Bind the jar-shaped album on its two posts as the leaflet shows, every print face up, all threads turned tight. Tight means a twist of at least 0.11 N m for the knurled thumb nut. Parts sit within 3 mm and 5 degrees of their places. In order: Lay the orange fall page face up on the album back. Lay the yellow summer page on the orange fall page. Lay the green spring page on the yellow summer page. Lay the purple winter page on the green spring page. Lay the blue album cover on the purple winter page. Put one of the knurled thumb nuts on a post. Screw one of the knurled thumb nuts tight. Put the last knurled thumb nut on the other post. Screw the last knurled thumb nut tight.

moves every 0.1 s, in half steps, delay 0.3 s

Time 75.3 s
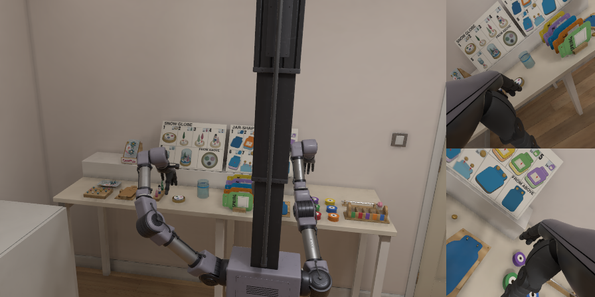C517 R609680722500600500518500598096t515488623i526605624m505606625r484606622l460602603e597697652 L438680674500600500482500402096t515512623i526395624m505394625r484394622l460398603e428685592

hold
R500498500 L500498500
R500492500e500492500 L500492500e500492500
R500486500e500486502 L500484500e500484500
R500478500e500480502 L500478500e498478500
R500472500e500472502 L500472500e498472500
R500464500e500464500 L500464500e500464500
R500458502e499454496 L500458500e502458500
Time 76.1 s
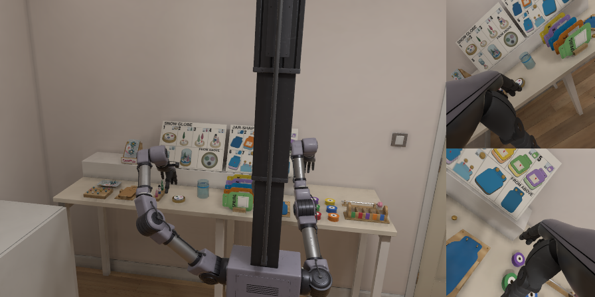C517 R609678722500600500518500598096t515488623i526605624m505606625r484606622l460602603e597695652 L438678674500600500482500402096t515512623i526395624m505394625r484394622l460398603e428684592

R500450500e498444489 L500452500e504454501
R500448500e499438485 L500448500e507452504
R500452500e499448494 L500454500e504454501
R500458500e500458500 L500458500e500458500
R500458500e500460500 L500458500e500458500
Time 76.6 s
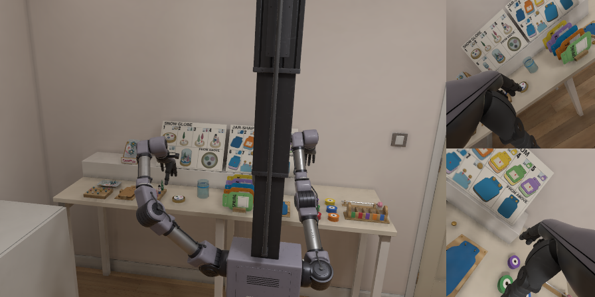C517 R609666722500600500518500598096t515488623i526605624m505606625r484606622l460602603e597684651 L438666674500600500482500402096t515512623i526395624m505394625r484394622l460398603e429673593

R500460500e500464502 L500462500e498460500
R500462500e500464502 L500462500e498462500
R500462500e500462502 L500462500e498462500
R500458500e500456498 L500458500e500458500
R500460500e500460500 L500460500e500460500
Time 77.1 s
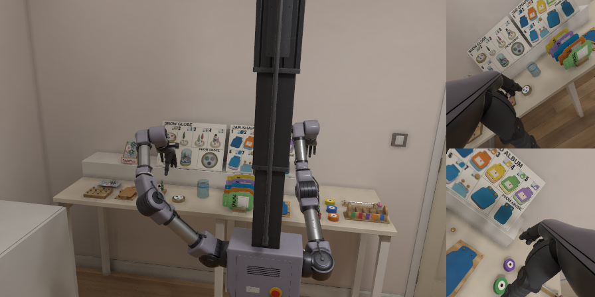C517 R609655722500600500518500598096t515488623i526605624m505606625r484606622l460602603e597671650 L438655674500600500482500402096t515512623i526395624m505394625r484394622l460398603e429662593

R500460500e500460502 L500460500e500460500
R500462500e500464502 L500462500e498462500
R500460500e500462502 L500462500e498460500
R500458500e500456498 L500458500e500458500
R500458500e500456498 L500458500e500458500
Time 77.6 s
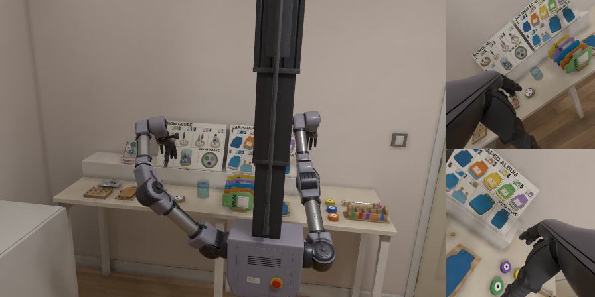C517 R609644722500600500518500598096t515488623i526605624m505606625r484606622l460602603e597660650 L438644674500600500482500402096t515512623i526395624m505394625r484394622l460398603e430651593

R500460500e500460502 L500460500e500460500
R500462500e499464504 L500462500e498460500
R500458500e500456498 L500458500e500458500
R500458500e500456498 L500458500e500458500
R500456500e500456498 L500458500e502458500
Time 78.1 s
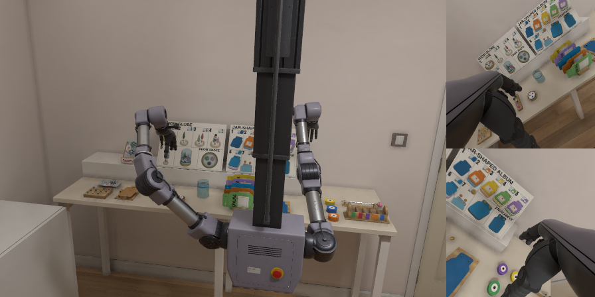C517 R609633722500600500518500598096t515488623i526605624m505606625r484606622l460602603e597649650 L438633674500600500482500402096t515512623i526395624m505394625r484394622l460398603e429640593

R500460502e500462502 L500460500e500460500
R500460500e500460500 L500460500e500458500
R500462500e500462502 L500460500e500460500
R500458500e500460500 L500460500e500460500
R500460500e500460502 L500460500e498460500
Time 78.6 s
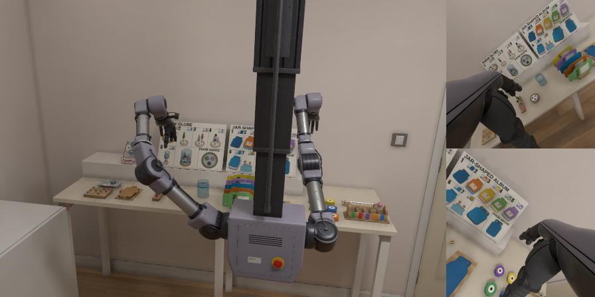C517 R609622722500600500518500598096t515488623i526605624m505606625r484606622l460602603e597638650 L438622674500600500482500402096t515512623i526395624m505394625r484394622l460398603e429629593

R500460500e500462502 L500460500e500460500
R500460500e500460500 L500458500e500458500
R500458500e500458500 L500458500e500458500
R500458500e500456500 L500458500e500458500
R500458500e500460500 L500460500e500460500
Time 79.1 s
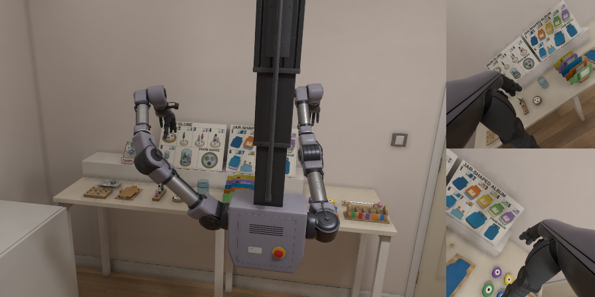C517 R609611722500600500518500598096t515488623i526605624m505606625r484606622l460602603e597627650 L438611674500600500482500402096t515512623i526395624m505394625r484394622l460398603e429618593

R500460500e500462502 L500460500e498460500
R500462500e501466504 L500462500e498462500
R500466500e500472508 L500466500e496464499
R500472500e501482515 L500472500e492468498
R500482502e500488510 L500480500e494478499
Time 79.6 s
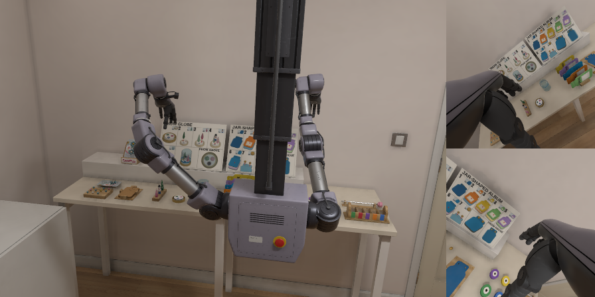C517 R609600722500600500518500598096t515488623i526605624m505606625r484606622l460602603e597616650 L438600674500600500482500402096t515512623i526395624m505394625r484394622l460398603e429606593

R500488500e500488502 L500486500e498486500
hold
hold
R500498500
hold
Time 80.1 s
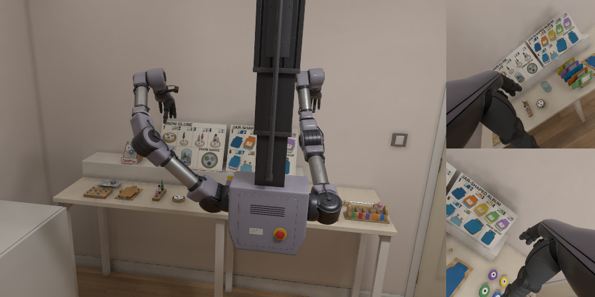C517 R609594722500600500518500598096t515488623i526605624m505606625r484606622l460602603e597611652 L438594674500600500482500402096t515512623i526395624m505394625r484394622l460398603e428600592

hold
hold
R500496500 L500496500
R500490500e500490500 L500488500e500488500
R500480500e499484504 L500480500e498480500
R500472500e499476504 L500474500e498474500
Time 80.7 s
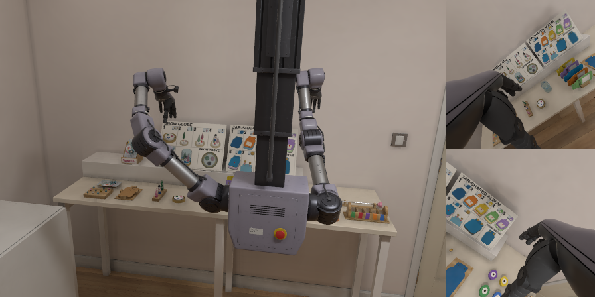C517 R609594722500600500518500598096t515488623i526605624m505606625r484606622l460602603e597611652 L438594674500600500482500402096t515512623i526395624m505394625r484394622l460398603e428599592

R500468500e500470502 L500470500e498468500
R500462500e500462500 L500462500e500462500
R500454500e499450496 L500454500e504454501
R500450500e499440487 L500448500e507452504
R500448500e499438485 L500448500e507452504
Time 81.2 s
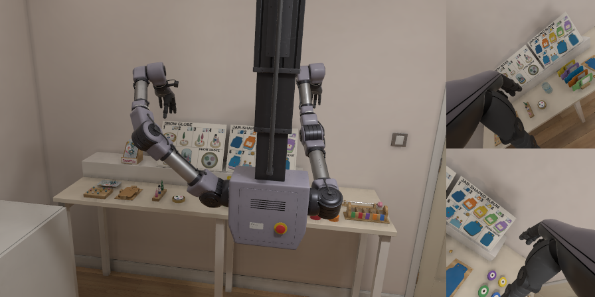C517 R609587722500600500518500598096t515488623i526605624m505606625r484606622l460602603e597605652 L438587674500600500482500402096t515512623i526395624m505394625r484394622l460398603e428594592

R500452500e499450496 L500454500e502456500
R500456500e500456500 L500458500e500458500
R500458500e500458500 L500458500e500458500
R500456500e500456498 L500458500e502458500
R500460500e500462502 L500460502e498460500
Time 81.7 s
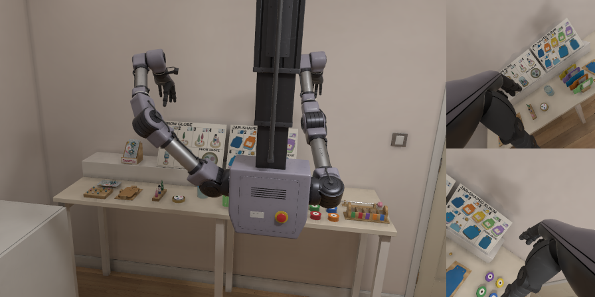C517 R609574722500600500518500598096t515488623i526605624m505606625r484606622l460602603e597591650 L438574674500600500482500402096t515512623i526395624m505394625r484394622l460398603e429581593

R500458500e500460502 L500460500e500458500
R500458502e500456498 L500456500e500458500
R500458500e500458500 L500458500e500458500
R500460500e501464504 L500462500e498460500
R500458500e500460502 L500458500e498458500
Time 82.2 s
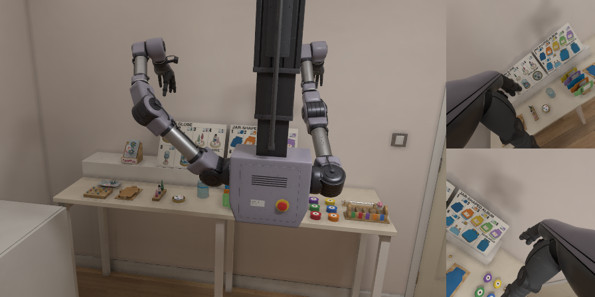C517 R609563722500600500518500598096t515488623i526605624m505606625r484606622l460602603e597579650 L438563674500600500482500402096t515512623i526395624m505394625r484394622l460398603e429570593

R500456500e499452496 L500454500e502456500
R500456500e499452496 L500456500e502456500
R500460500e500462500 L500462500e500460500
R500462500e500464502 L500462500e498462500
R500460500e500462502 L500460500e500460500
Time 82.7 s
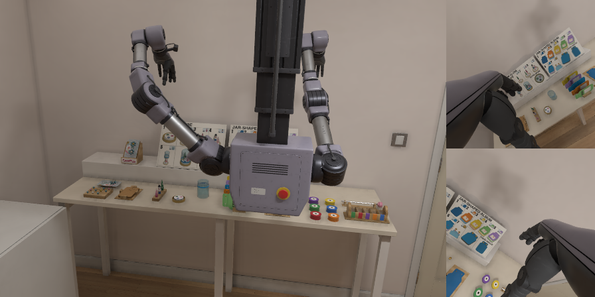C517 R609551722500600500518500598096t515488623i526605624m505606625r484606622l460602603e597567650 L438551674500600500482500402096t515512623i526395624m505394625r484394622l460398603e430558593

R500460500e500464502 L500460500e498460500
R500458500e500460500 L500458500e500458500
R500456500e500454498 L500456500e500456500
R500456500e500454498 L500456500e500456500
R500460500e501462504 L500460500e498460500
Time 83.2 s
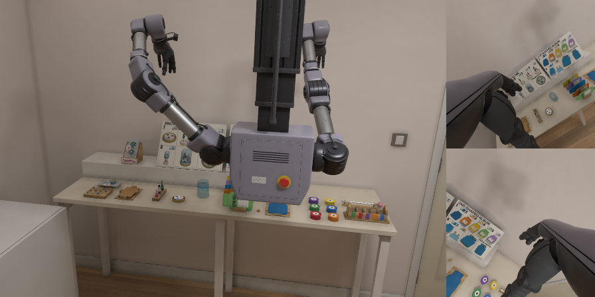C517 R609541722500600500518500598096t515488623i526605624m505606625r484606622l460602603e597557650 L438541674500600500482500402096t515512623i526395624m505394625r484394622l460398603e429547593

R500460500e501464504 L500462500e498460500
R500458500e500456498 L500456500e500458500
R500458500e500456498 L500456500e502458500
R500458500e500458498 L500458500e500460500
R500458500e500458500 L500460500e498460500
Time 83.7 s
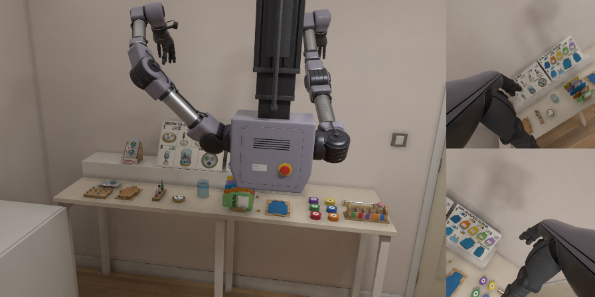C517 R609529722500600500518500598096t515488623i526605624m505606625r484606622l460602603e597546650 L438529674500600500482500402096t515512623i526395624m505394625r484394622l460398603e429536593

R500458500e500458500 L500458500e500458500
R500460500e500460502 L500460500e500460500
R500460500e500462502 L500462500e498460500
R500462500e501466506 L500464500e496462499
R500466500e501474513 L500464500e494462499
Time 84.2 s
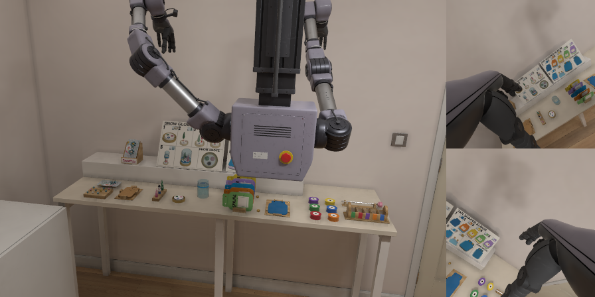C517 R609518722500600500518500598096t515488623i526605624m505606625r484606622l460602603e597534650 L438518674500600500482500402096t515512623i526395624m505394625r484394622l460398603e430525593

R500474500e501484515 L500472500e494470499
R500482500e500486508 L500480500e496478499
R500488500e500488500 L500488500e500488500
hold
hold
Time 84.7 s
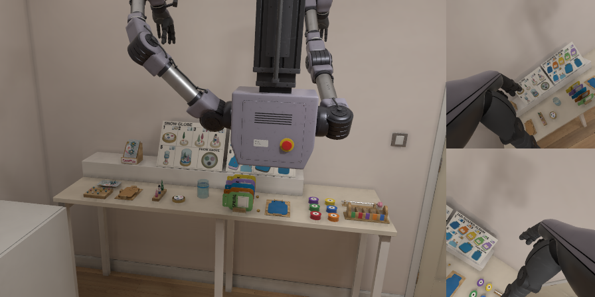C517 R609509722500600500518500598096t515488623i526605624m505606625r484606622l460602603e597526652 L438509674500600500482500402096t515512623i526395624m505394625r484394622l460398603e428515592

hold
hold
B500500502
B499498508
B498497515
B498495523
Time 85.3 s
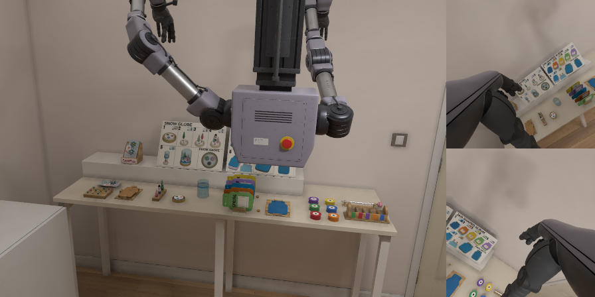C517 R609508722500600500518500598096t515488623i526605624m505606625r484606622l460602603e597525652 L438508674500600500482500402096t515512623i526395624m505394625r484394622l460398603e428513592

B497494531
B496492538
B495490544
B495489552
B495488558
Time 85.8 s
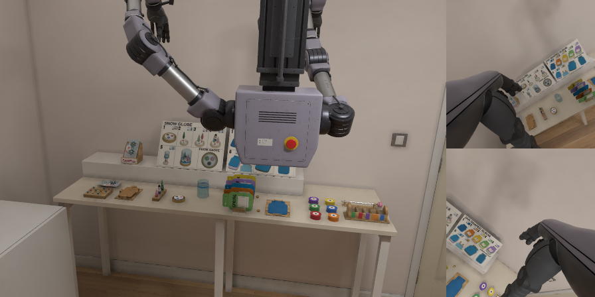C517 R599508725500600500510500599096t515488623i526605624m505606625r484606622l460602603e594525654 L433508664500600500490500401096t515512623i526395624m505394625r484394622l460398603e430513583

B494487564
R500500500 B493485568
B493484572
B493484574
B493483580
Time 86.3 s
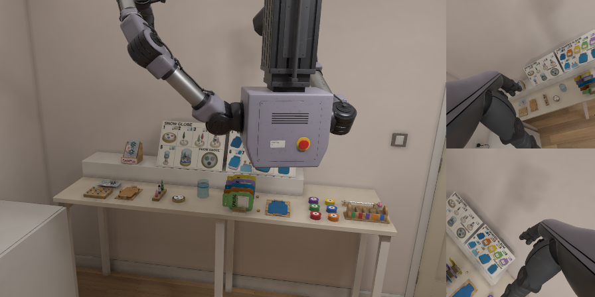C517 R573508730500600500489500599096t515488623i526605624m505606625r484606622l460602603e584525659 L424508635500600500511500401096t515512623i526395624m505394625r484394622l460398603e437513557

B493483581
B493482583
B492482584
B492482583
B493482584
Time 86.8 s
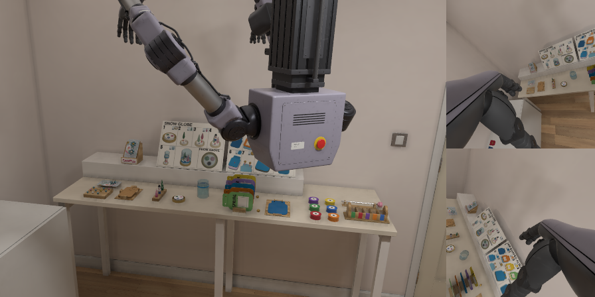C517 R537508727500600500460500592096t515488623i526605624m505606625r484606622l460602603e568525662 L422508593500600500539500408096t515512623i526395624m505394625r484394622l460398603e456513523

B493483582
B493483579
B493484576
B493484575
B493485570
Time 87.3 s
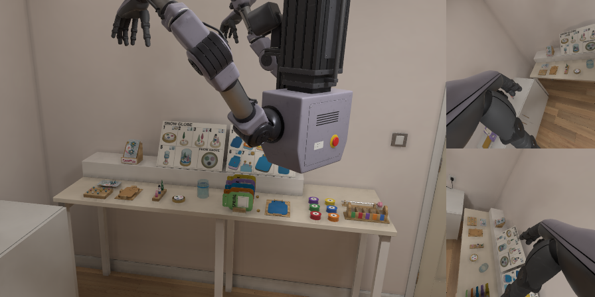C517 R501508713500600500434500575096t515488623i526605624m505606625r484606622l460602603e551524661 L433508550500600501566500425096t515512623i526395624m505394625r484394622l460398603e488513493

B494486565
B495488559
B495489553
B495490548
B496491542
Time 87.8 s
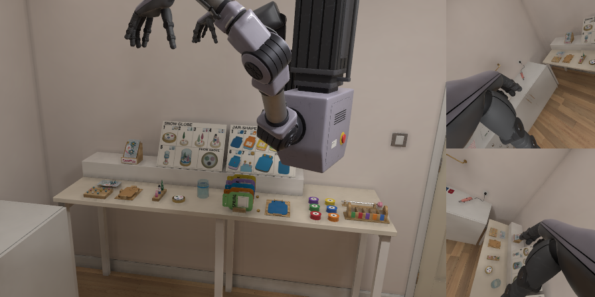C517 R476508693500600500417500555096t515488623i526605624m505606625r484606622l460602603e537524655 L453508517500600500583500445096t515512623i526395624m505394625r484394622l460398603e521513477

B496493535
B497494528
B498496519
B499497512
hold
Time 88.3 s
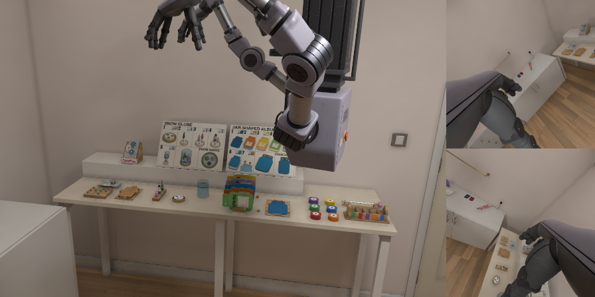C517 R463508677500600500409500541096t515488623i526605624m505606625r484606622l460602603e528525650 L468508500500600500591500459096t515512623i526395624m505394625r484394622l460398603e544513471

hold
hold
hold
hold
hold
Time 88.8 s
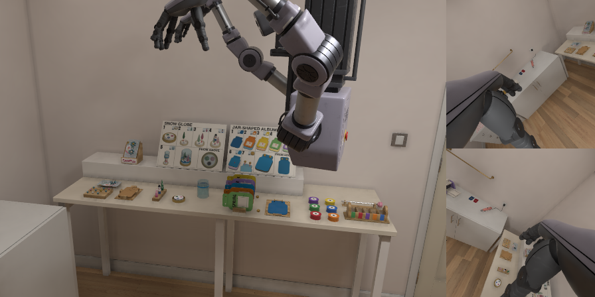C517 R461508675500600500408500538096t515488623i526605624m505606625r484606622l460602603e527525649 L472508498500600500592500461096t515512623i526395624m505394625r484394622l460398603e549513471

Rr501490501l500498501
Rr504458494l505476507
Rr505437467l511447495
Rr504449447l512439467
Rr501477457l507461453
Rr500496479l502489465
Rr500499493l499502485
Rr500500495l500501494
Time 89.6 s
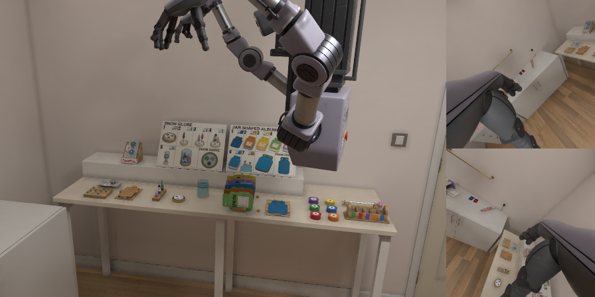C517 R461508675500600500408500538096t515488623i526605624m505606625r489543591l471548598e527525649 L472508498500600500592500461096t515512623i526395624m505394625r484394622l460398603e549513471

R497508512505498497500t500501500
R493522531509496494500t500509503i500496502m500495501r500500497l500500497
R491538553516494491500t500501501i500499501m500498500r500500499l500500499
R487552573523492489500t500503501i500496501m500496500
R484558583525492487500t500503500i500495500m500497499
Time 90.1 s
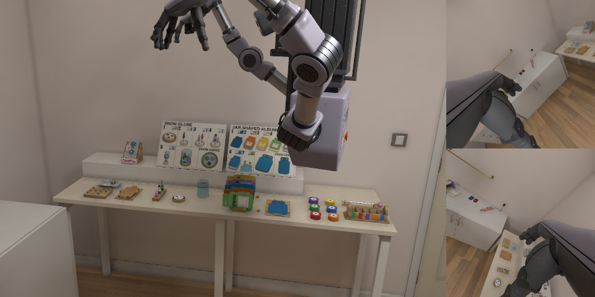C517 R461509676501600501407500538096t515488623i526605624m505606625r489540567l473537560e527525649 L472508498500600500592500461096t515512623i526395624m505394625r484394622l460398603e549513471

R484560586528492485500t500505500i500496500m500496500
R486562587528490483500t500504500m500495500
R488562585528490483500t500504499i500498499m500495500
R490564584528490482500t500505500i500495500m500495500
R495564583528490482500t500505500m500495500
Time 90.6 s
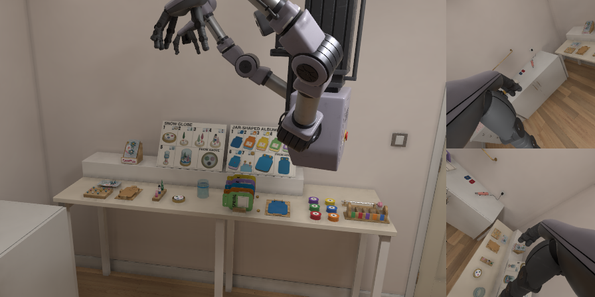C517 R458522695511597522405503532089t515495625i525597626m505601625r489540566l473537559e523532655 L472508498500600500592500461096t515512623i526395624m505394625r484394622l460398603e549513471

R499566580527488479500t500505500i499495500m500495500
R504566577527488477500t500504500i500495500m500495500
R509566573528488475500t500505500i500495500m500495500
R512564568526488475500t500501500i500499500m500499500
R516564567526488473500t500511500i500495500m500495500r500501499l500500499
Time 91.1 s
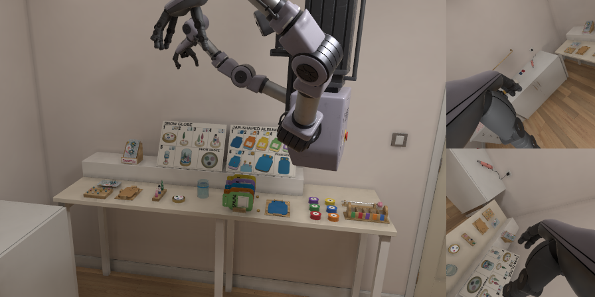C517 R456539719524585547404513524076t515502624i525593625m505593625r489540566l473537559e520544662 L472508498500600500592500461096t515512623i526395624m505394625r484394622l460398603e549513471

R522562562526490473500t500501500i500498500m500498500r500501500l500500501
R523560554525490470500t500504500i500495500m500495500l500500501
R526560551523490470500t500503500i500495500m500495500r500500501l500500501
R528558549523488470500m500495500
R529556545521488470500t500504500i500495500m500495500
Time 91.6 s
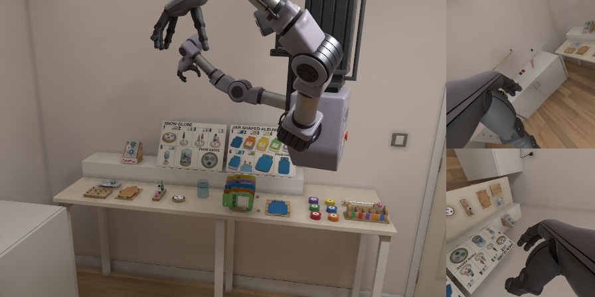C517 R460555739535563569407531519061t515511624i524586625m505587625r489540565l473537559e518562668 L472508498500600500592500461096t515512623i526395624m505394625r484394622l460398603e549513471

R530554541521490470500t500504500i500495500m500495500
R532554540521490470500t500504500i500495500m500495500
R533554536519490467500t500504500i500495500m500495500
R534552534519490467500t500504500i500495500m500495500
R533550529517488467500t500504500i500495500m500495500
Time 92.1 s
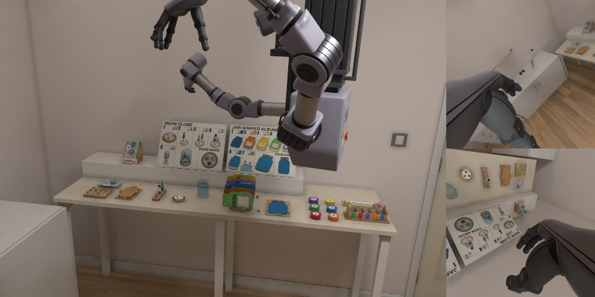C517 R468570752541537583417552518050t515514624i523579625m505580625r489540566l473537560e520582672 L472508498500600500592500461096t515512623i526395624m505394625r484394622l460398603e549513471

R533548526517488467500t500504500i500495500m500495500
R536546524517490467500t500504500i500495500m500495500
R537546520515490466500t500504500i500495500m500495500
R537544516515490466500t500504500i500495500m500495500
R537544516515490466500t500505500i500495500m500495500
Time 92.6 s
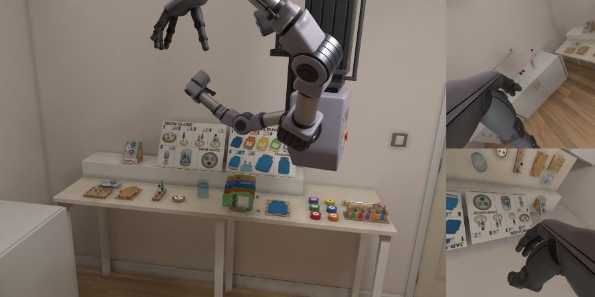C517 R477582761539509592433572521037t515520624i523572625m505572625r489540566l473537560e526601675 L472508498500600500592500461096t515512623i526395624m505394625r484394622l460398603e549513471

R536542514515490466500t500505500i500495500m500495500
R536544512515490466500t499505500i500495500m500495500
R537544508513490466500t499505500
R535544508513488466500t500505500
R536542506513488466500t501507498i500496499m500496499r500500499l500500499
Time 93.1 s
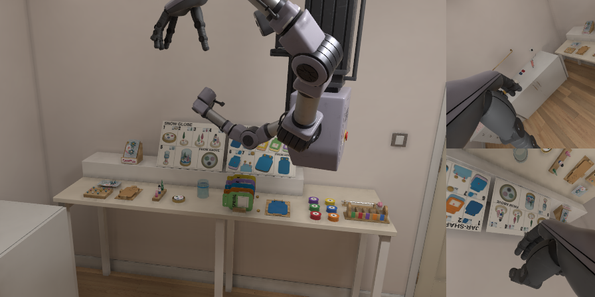C517 R487593766528485595456586527023t516527625i522564625m505564625r489540566l473537560e536618676 L472508498500600500592500461096t515512623i526395624m505394625r484394622l460398603e549513471

R538542504514490464500t501512496i499494498m500494497r500500497l500500497
R535542501513490466500t500500501i500501500m500501500r500499500l500500499
R535542499511490466500t499497502r500500501l500500501
R535542497511488466500
R536542495511488466500t500498500
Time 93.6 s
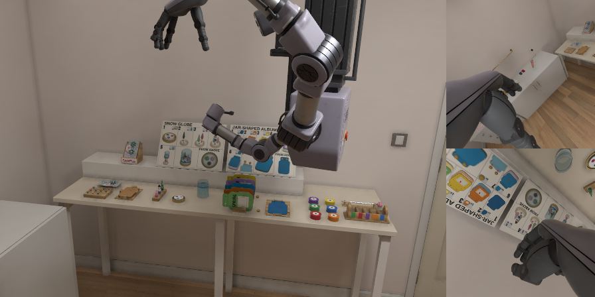C517 R496604768510466594482592535006t516536623i521558625m505558624r489540565l473537559e550633676 L472508498500600500592500461096t515512623i526395624m505394625r484394622l460398603e549513471

R536542493511488466500
R535542491511488466500
R535542491512490464500
R535542489509490465500
R535542487509488465500
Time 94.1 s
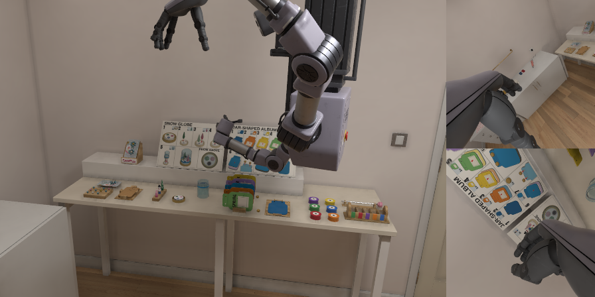C517 R504615767487457589507589544012t515533624i522561625m505561625r489540566l473537560e567644674 L472508498500600500592500461096t515512623i526395624m505394625r484394622l460398603e549513471

R536544485509488465500
R536546483511486466500
R539546482511486466500
R539546480509486465500
R538546477509486465500
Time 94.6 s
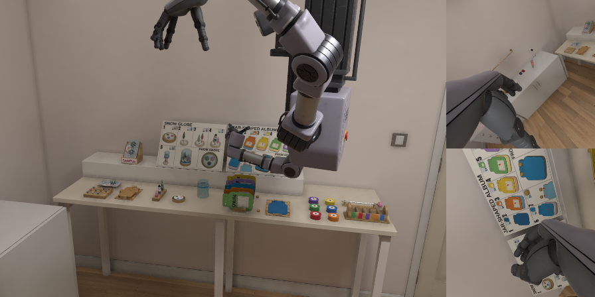C517 R513627763463457582529579555013t515533624i522561625m505561625r489540566l473537560e586650673 L472508498500600500592500461096t515512623i526395624m505394625r484394622l460398603e549513471

R538548475509486465500
R538550473508486465500
R538550473508486465500
R541552472508486465500
R541550470507484467500
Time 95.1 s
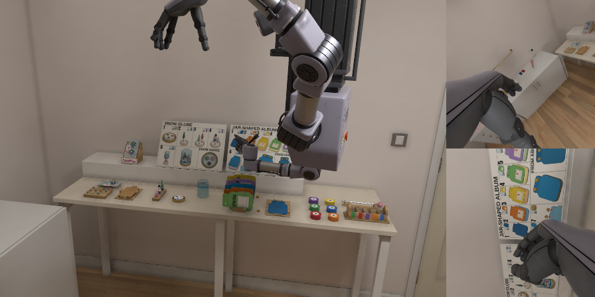C517 R522640757440465572544561566013t515533624i522561625m505561625r489540566l473537560e608651671 L472508498500600500592500461096t515512623i526395624m505394625r484394622l460398603e549513471

R542550468507484467500
R544552466507484467500
R544552464507484467500
R547554461507482467500
R548554459505482466500
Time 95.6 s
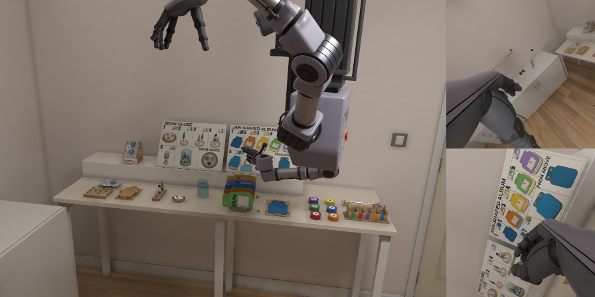C517 R533654748422483561551540576013t515533624i522561625m505561625r489540566l473537560e627647669 L472508498500600500592500461096t515512623i526395624m505394625r484394622l460398603e549513471

R550556457505482466500
R550554456505480468500
R555556452503480468500
R557556453503480468500
R555558452503480468500
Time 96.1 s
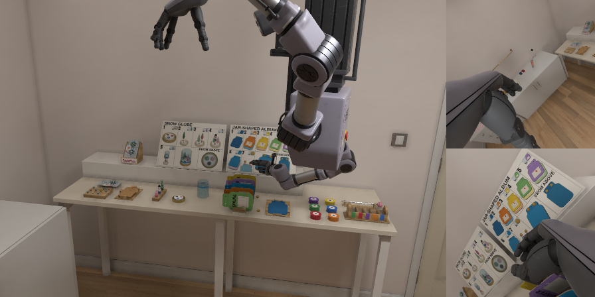C517 R545670737412506547547519586013t515533624i522561625m505561625r489540566l473537560e644639667 L472508498500600500592500461096t515512623i526395624m505394625r484394622l460398603e549513471

R555562452503480466500
R539568459502482470500
R520578472502482474500
R494580489500486480500
R472574504501492488500
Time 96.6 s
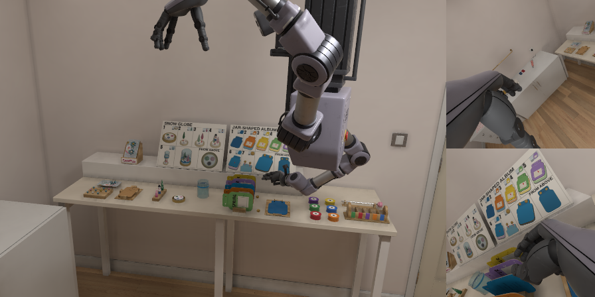C517 R560686724411533531534504594013t515533624i522561625m505561625r489540566l473537560e657629664 L472508498500600500592500461096t515512623i526395624m505394625r484394622l460398603e549513471

R465562511499496494500
R468544514
R481524510
R491510504
hold
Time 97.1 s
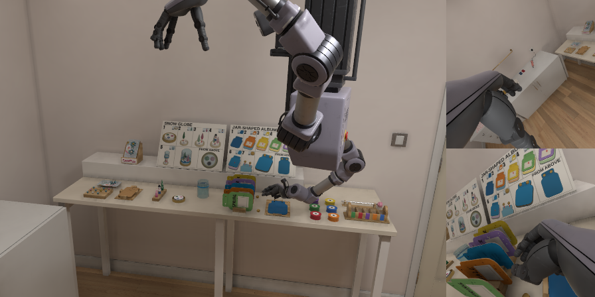C517 R558707721414546523524498597013t515533624i522561625m505561625r489540566l473537560e649638661 L472508498500600500592500461096t515512623i526395624m505394625r484394622l460398603e549513471

hold
R498500502
R485504503
R468510505500500498500
R458514505
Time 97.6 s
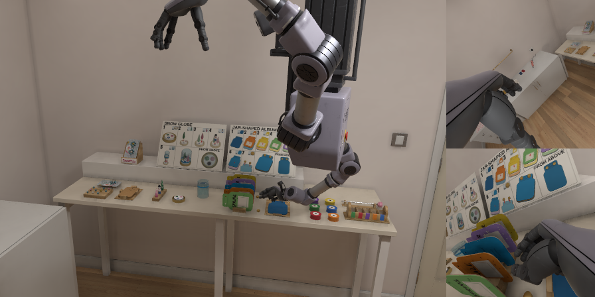C517 R555710722414546522524498597013t515533624i522561625m505561625r489540566l473537560e646640661 L472508498500600500592500461096t515512623i526395624m505394625r484394622l460398603e549513471

R456516507
R462514506
R469510504
R484508501
hold
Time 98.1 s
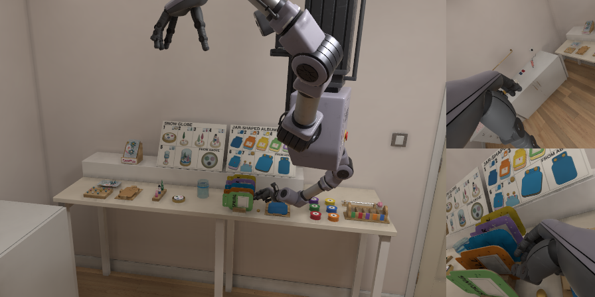C517 R546713723414547522524498597013t515533624i522561625m505561625r489540566l473537560e638645660 L472508498500600500592500461096t515512623i526395624m505394625r484394622l460398603e549513471

R502500502
Rt500502500i500499500m500499500
Rt500503500
R500500502t501514496i499494498m500494498r500500498l500500498
Rt503524490i499488496m500489495r500500497l500500497
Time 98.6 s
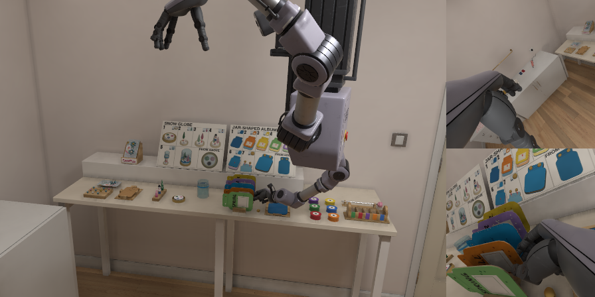C517 R543715724415547522524498597013t515533624i522561625m505560625r489540566l473537560e634647659 L472508498500600500592500461096t515512623i526395624m505394625r484394622l460398603e549513471

Rt503526488i499486495m500487494r500500497
Rt503520491i499492497m500493497r500500497l500500498
Rr500500497l500500498
R503498505t504525487i499490495m500491495r500500497l500500498
Rt504526486i499489495m500490494r500500497l500500498
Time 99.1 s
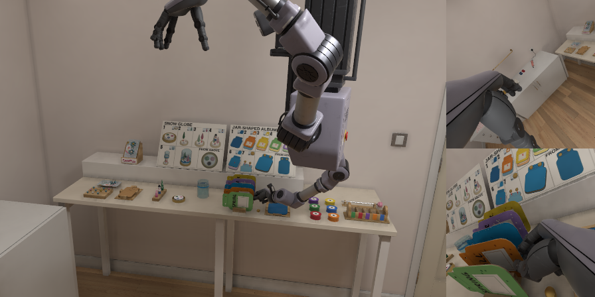C517 R543715724415547522524498597000t515542622i521554623m505553623r489540563l473538557e634647660 L472508498500600500592500461096t515512623i526395624m505394625r484394622l460398603e549513471

Rt504528486i499488495m500489494r500501497l500501498
Rl500501498
Rr500501498l500501498
Rr500501498l500501498
R505496505
R516480501
